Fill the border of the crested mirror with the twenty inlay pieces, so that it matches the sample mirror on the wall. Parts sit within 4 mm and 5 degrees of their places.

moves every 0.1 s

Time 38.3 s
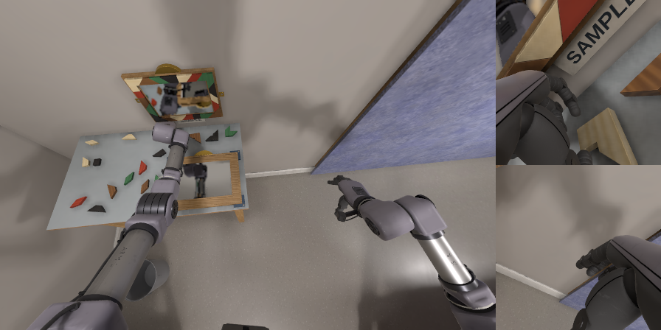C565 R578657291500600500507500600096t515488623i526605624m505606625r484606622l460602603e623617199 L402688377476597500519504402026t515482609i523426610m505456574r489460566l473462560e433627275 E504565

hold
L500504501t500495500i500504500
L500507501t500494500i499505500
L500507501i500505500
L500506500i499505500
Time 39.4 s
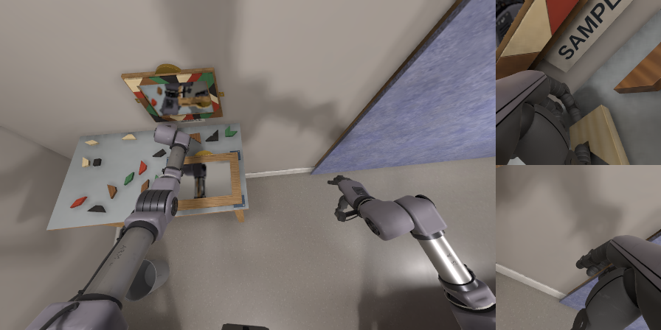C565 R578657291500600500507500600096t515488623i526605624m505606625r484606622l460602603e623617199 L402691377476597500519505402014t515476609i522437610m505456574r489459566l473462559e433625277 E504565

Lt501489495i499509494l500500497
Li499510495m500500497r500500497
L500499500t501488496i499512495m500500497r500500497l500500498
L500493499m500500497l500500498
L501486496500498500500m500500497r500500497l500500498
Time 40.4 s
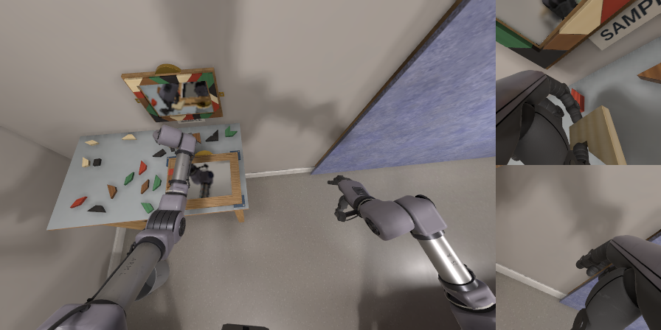C565 R578657291500600500507500600096t515488623i526605624m505606625r484606622l460602603e623617200 L404680361478597491555505417012t515474608i522437610m505456565r488458558l473462553e437637264 E504565

L505496452499455500500
L505499459499455500500m500499498r500499499l500499499
L504501466499455501500
L503503472498454501500
L503503477498455500500
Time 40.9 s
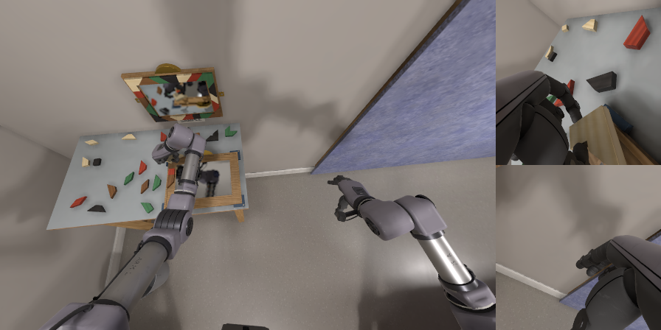C565 R578657291500600500507500600096t515488623i526605624m505606625r484606622l460602603e623617200 L407680339494597478600505491013t515474608i522437610m505455562r488457556l472461552e443637265 E504565

L502503484499463500500t503489496l500499499
L501503488499471500500
L500502493499483500500
hold
L500500500499499500500
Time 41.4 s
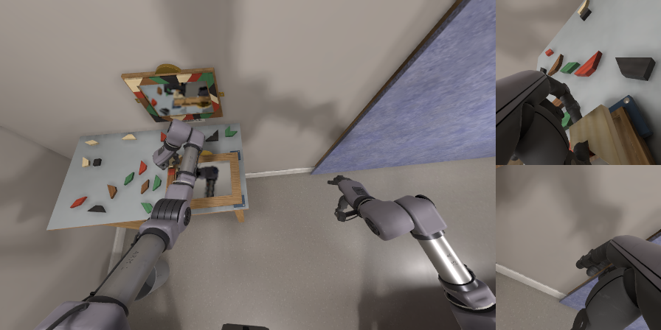C565 R578657291500600500507500600096t515488623i526605624m505606625r484606622l460602603e623617199 L408681334502597477596505526013t515474608i522437610m505455562r488457556l472460551e442631271 E504565

hold
hold
L500505501500501502500
L500510501499501503500
L500511501499501502500
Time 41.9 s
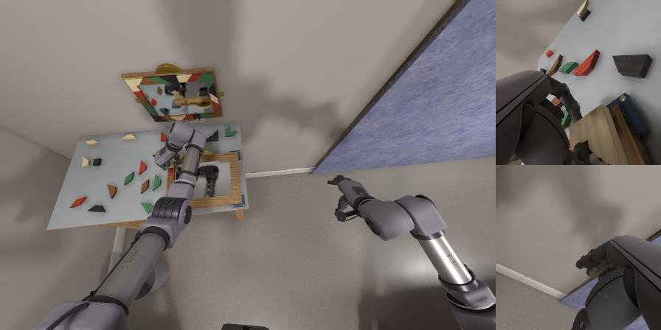C565 R578657291500600500507500600096t515488623i526605624m505606625r484606622l460602603e623617199 L408683335499597476596507525013t515474608i522437610m505455562r488457556l472460551e443630272 E504565

L499508501
L499507500
L500506499
L502504498
L504502497
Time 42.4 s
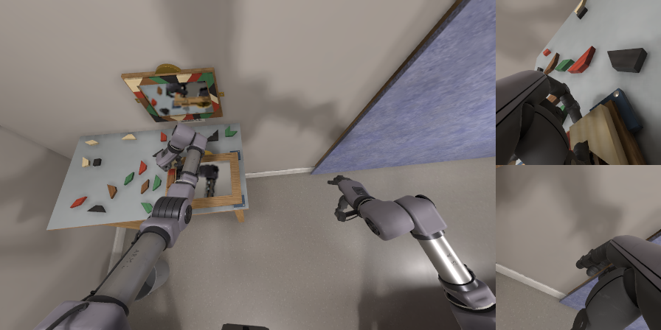C565 R578657291500600500507500600096t515488623i526605624m505606625r484606622l460602603e623617199 L408687334499597475597508525013t515474608i522437610m505455562r488457556l472460551e443630273 E504565

L503502498
L500503500
hold
hold
hold
L500501500t501495499i500507497
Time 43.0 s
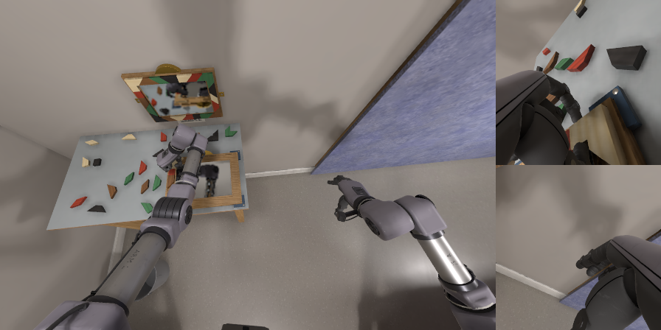C565 R578657291500600500507500600096t515488623i526605624m505606625r484606622l460602603e623617199 L408688334499597475597508525013t515474608i522437610m505455562r488457556l472460551e443630272 E504565

L499501501t500499500i500501500
Lt500501500i500499500
hold
L500501500t501502500i500499500
L500499500t501502500i500499500
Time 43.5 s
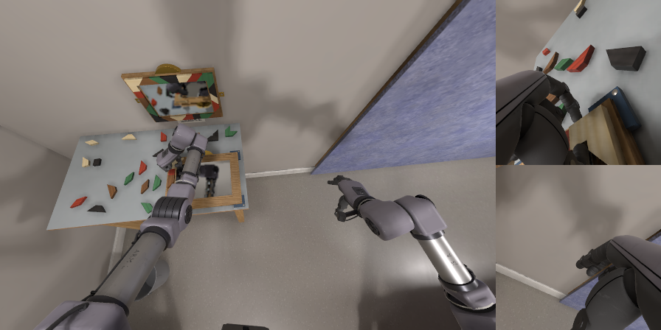C565 R578657291500600500507500600096t515488623i526605624m505606625r484606622l460602603e623617199 L408688335499597475597508525015t515475608i523435610m505455562r488457556l472460551e443630273 E504565

L500496500t501506501i501494500m500500501
L500491499t501507499i501489499m500501505r500502505l500501504
L500486496500500499500t500507500i501491500m500501506r500503506l501503505
L500485493500500497500t500503500m500500506r500502508l501502506
L500490494t500500501i500499500m500500506l500501505
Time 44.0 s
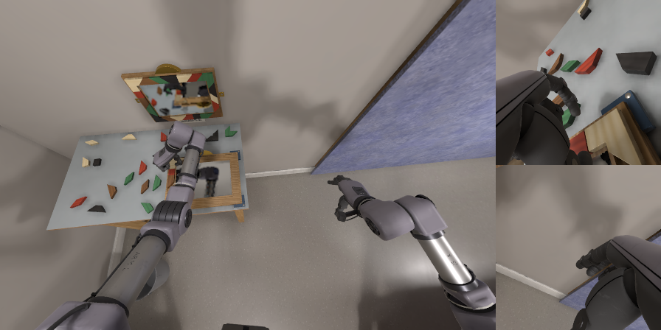C565 R578657291500600500507500600096t515488623i526605624m505606625r484606622l460602603e623617200 L408682333501597476597505525028t516483608i523425610m505456569r489460563l473462556e442632270 E504565

Li500501500m500500506r500500504
Ll500500502
hold
L498499500500502500500
L490498497501511500500
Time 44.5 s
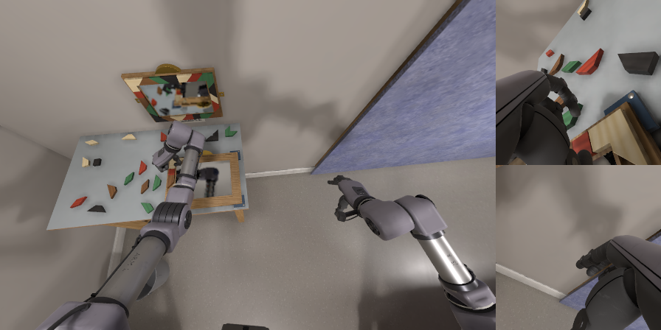C565 R578657291500600500507500600096t515488623i526605624m505606625r484606622l460602603e623617199 L408681332501597476597505522026t516482609i523426610m505456574r489460566l473462559e442633269 E504565

L480497494502521499500
L471496489503532499500
L464494487504540499500
L462494486504543499500
L461495486504544498500
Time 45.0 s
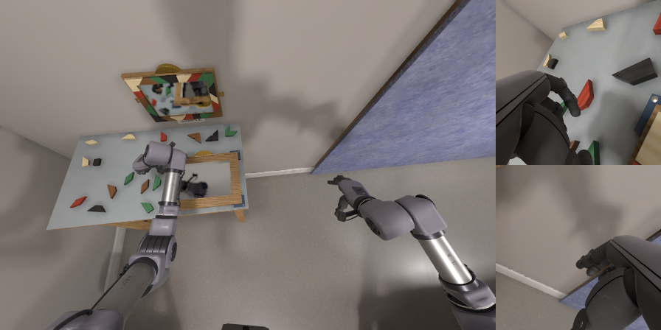C565 R578657291500600500507500600096t515488623i526605624m505606625r484606622l460602603e623617200 L392679328491598483594503466026t516482609i523426610m505456574r489460566l473462559e429647247 E504565

L460496487504544497500
L460497487503544497500
L461498487503545496500
L462499487502545495500
L462501486501545495500
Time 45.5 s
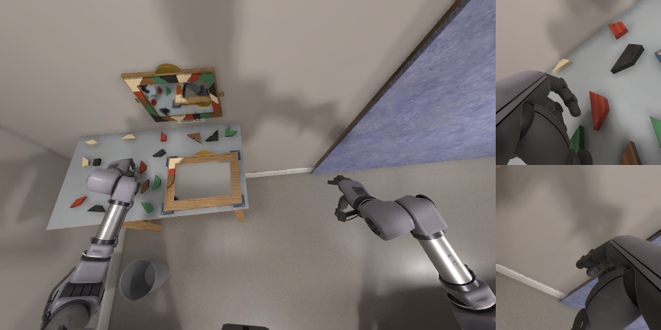C565 R578657291500600500507500600096t515488623i526605624m505606625r484606622l460602603e623617200 L370678321488599498531502405026t516482609i523426610m505456574r489460566l473462559e388638219 E504565

L463502487500543494500
L468503489500537494500
L471502491500531495500
L472503491499529496500
L472503492499528497500
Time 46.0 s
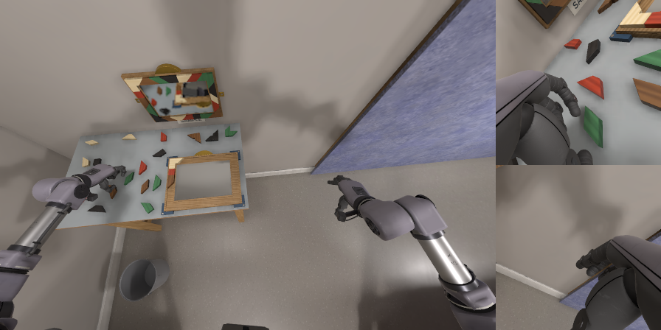C565 R578657291500600500507500600096t515488623i526605624m505606625r484606622l460602603e623617199 L354680315495600502468500405026t516482609i523426610m505456574r489460566l473462559e363608215 E504565

L472503492499529497500
L473503492498530497500
L475504492498529497500
L481504493498525498500
L490503495498515499500
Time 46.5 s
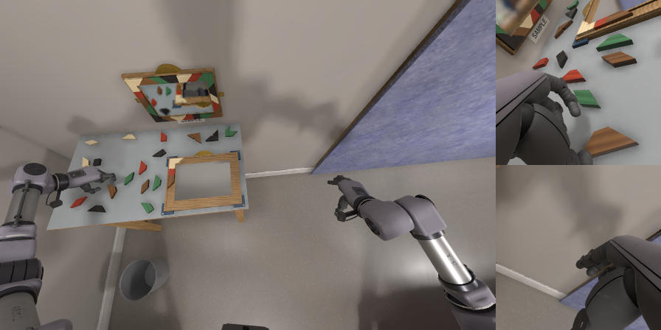C565 R578657291500600500507500600096t515488623i526605624m505606625r484606622l460602603e623617199 L342681311500600501427501432026t516482609i523426610m505456574r489460566l473462559e368612232 E504565

hold
L500502498499501500500
hold
hold
L504508497t500497500i500502500
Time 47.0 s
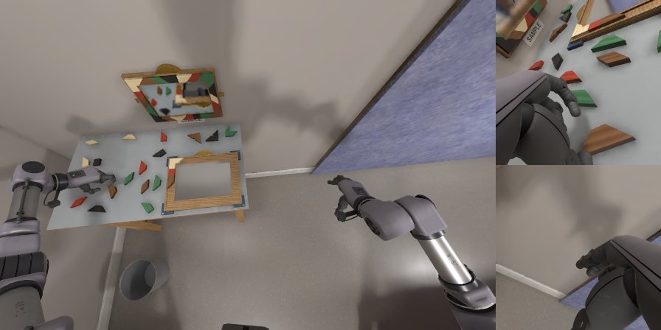C565 R578657291500600500507500600096t515488623i526605624m505606625r484606622l460602603e623617199 L342682311500600501426500433026t516482609i523426610m505456574r489460566l473462559e369612235 E504565

L507516494t500494500i500505500
L506519494
L503517498i500505500
L501512500i500505500
L501509500t500499500i500505500
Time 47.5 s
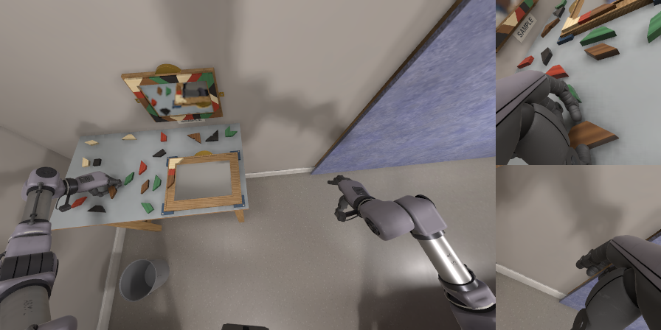C565 R578657291500600500507500600096t515488623i526605624m505606625r484606622l460602603e623617199 L345690309500600500426500433016t516476609i523433610m505456574r489460566l473462559e371616235 E504565

L500505499t500498500i500505500
L500503500t500497500i500505500
Lt500500499i500502499
Lt500495498i499505497m500500498r500500498l500500499
Lt501490496i499509495m500500497r500500497l500500497
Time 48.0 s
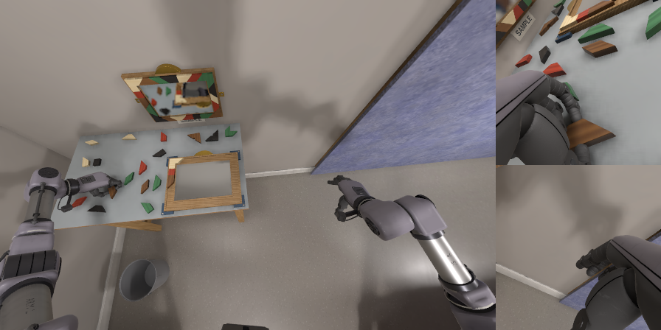C565 R578657291500600500507500600096t515488623i526605624m505606625r484606622l460602603e623617199 L345692309500600500426500433014t515475608i522437609m505456573r489460565l473462559e372617236 E504565

Lt501489496i499510495m500500497
L500499500t502488496i499512495m500500497r500500497
L500493500m500500497r500500497l500500498
L501486501499499500500m500500497l500500498
L509478506500495500500i499512494m500500497r500500497l500500498
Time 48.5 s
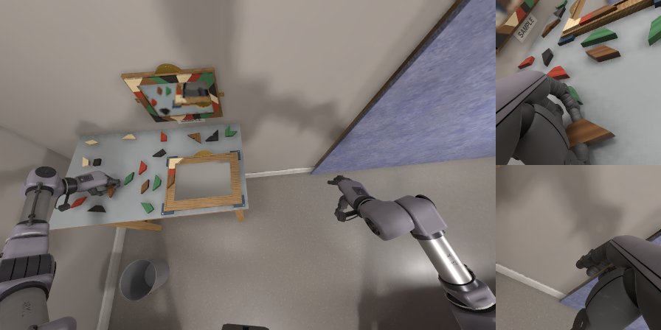C565 R578657291500600500507500600096t515488623i526605624m505606625r484606622l460602603e623617199 L345688310500600500427500432012t515474608i522437610m505456568r489460560l473462555e371615234 E504565

L522474511500490500500m500500497l500499498
L540478518500483500500
L555483524500478500500m500500497r500499498l500499498
L562489527500476499500
L563492528501475499500
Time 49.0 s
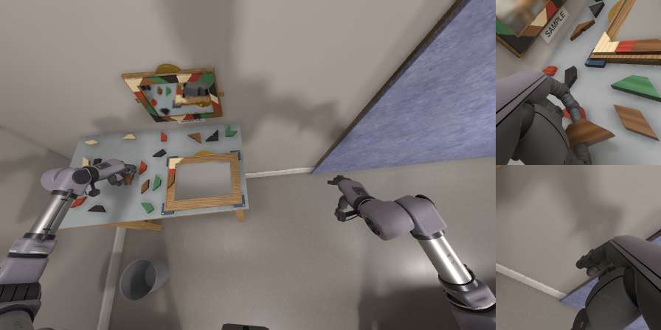C565 R578657291500600500507500600096t515488623i526605624m505606625r484606622l460602603e623617199 L370678321499600499455498411012t515474608i522437610m505456564r488459557l473461552e368615221 E504565

L561496529501475500500m500499498r500499499l500499499
L561498529501474500500
L562502530501473500500
L560505528501474500500r500499499l500499499
L562508528500474500500
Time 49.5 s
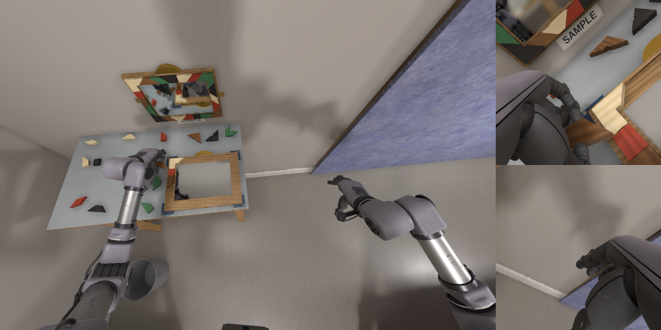C565 R578657291500600500507500600096t515488623i526605624m505606625r484606622l460602603e623617200 L402678336501600501501501400013t515474608i522437610m505455562r488458556l472460551e401644230 E504565

L559510527499475501500
L552509523499479501500
L541508518499484501500
L522505510500492501500
L508502503500497501500
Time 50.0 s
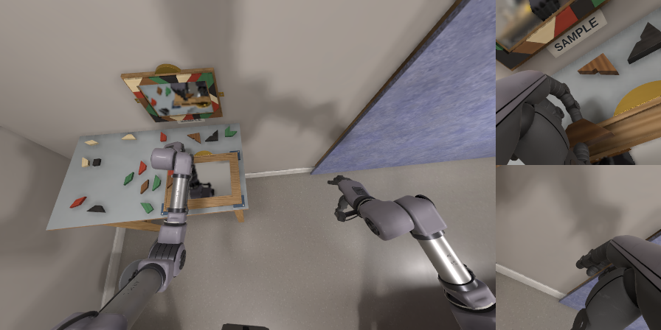C565 R578657291500600500507500600096t515488623i526605624m505606625r484606622l460602603e622617199 L422682345500600500529500404013t515474608i522437610m505455562r488457555l472460550e436650242 E504565

hold
L500501500
L500502500499501500500
L500505499497501500500
L501509499495501499500
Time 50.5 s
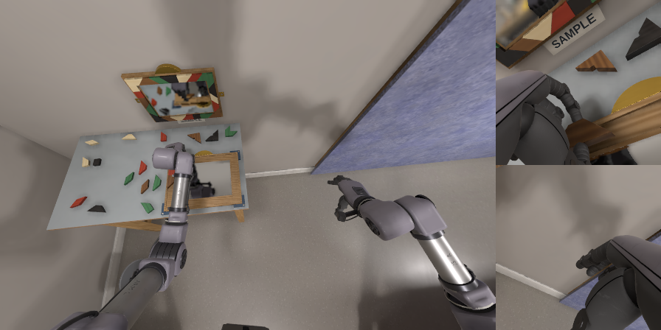C565 R578657291500600500507500600096t515488623i526605624m505606625r484606622l460602603e623617199 L423683344500600497529497404013t515474608i522437610m505455562r488457555l472460550e437650243 E504565

L501510500494501499500
L500509500495501500500
L500507500
L500507500499500500500
L500504502
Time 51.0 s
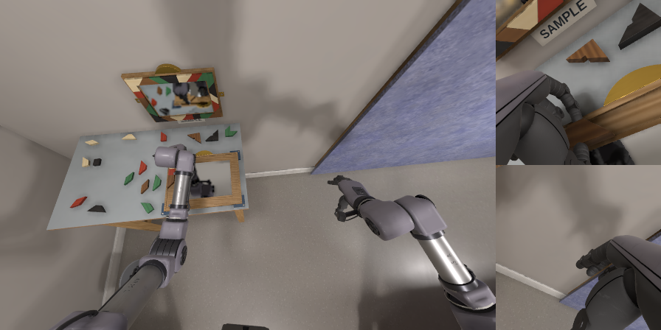C565 R578657291500600500507500600096t515488623i526605624m505606625r484606622l460602603e623617199 L423687344500600491528492404013t515474608i522437610m505455562r488457555l472460550e437649245 E504565

L499502504501500500500
hold
hold
hold
L500501500505500500500t501491497i499509495
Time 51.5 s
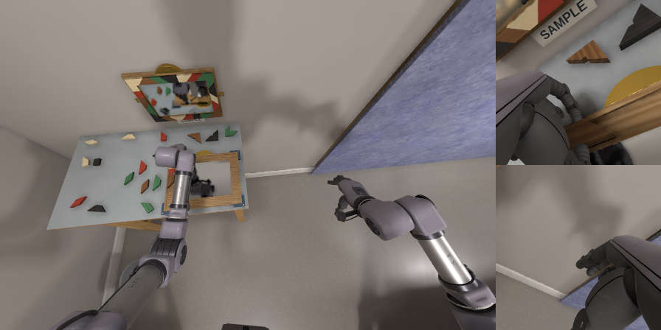C565 R578657291500600500507500600096t515488623i526605624m505606625r484606622l460602603e623617200 L423688345500600493528493404013t515474609i522438610m505455562r488457555l472460550e437649245 E504565

L500502499510500501500t501497499i500503499
L499502499508500501500t500501500i500499500
hold
L500501500t500502500i500499500
L500500500
